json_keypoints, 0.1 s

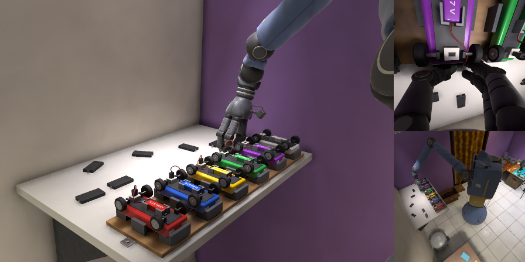R 208 -933 832, 23 17 -96, 62 73 28, 9, tips 0 -16 177, 15 15 178, -15 16 178. Base. Camera 356 109 1231, -4 -95 -31, -100 3 3
{"arm": {"points": [179.5, -953.8, 947.0, 198.6, -944.2, 828.0, 216.7, -922.6, 836.3], "thumb": [0.0, -16.2, 176.7], "index": [15.2, 14.9, 178.3], "middle": [-15.2, 16.4, 177.9]}, "base": [0.0, 0.0, 0.000]}

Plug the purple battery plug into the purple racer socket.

{"arm": {"points": [174.8, -958.0, 944.7, 199.2, -942.7, 827.5, 214.9, -924.0, 836.1], "thumb": [0.0, -15.2, 176.7], "index": [15.2, 15.6, 179.0], "middle": [-15.2, 12.5, 177.8]}, "base": [0.1, 0.0, 0.000]}
